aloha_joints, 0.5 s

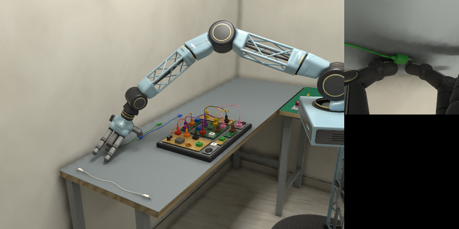R joints 15 67 34 71 -58 27 -46, 1020 75 9, 48 9 -87, 4 99 12, 12, tips 0 -19 158, 30 123 159, 0 16 160, -30 119 162. Torso joints 498. Base. Camera 443 1474 739, 18 -92 -36, -98 -19 -3
[0.260, 1.176, 0.600, 1.234, -1.009, 0.465, -0.797, 0.08, 0.000, -0.019, 0.158, 0.030, 0.123, 0.159, 0.000, 0.016, 0.160, -0.030, 0.119, 0.162, 0.498, 0.000, 0.000, 0.000]

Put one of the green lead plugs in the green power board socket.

[0.240, 1.086, 0.514, 1.396, -1.045, 0.364, -0.670, 0.08, 0.000, -0.019, 0.158, 0.030, 0.125, 0.156, 0.000, 0.016, 0.161, -0.030, 0.125, 0.157, 0.498, 0.000, 0.000, 0.000]
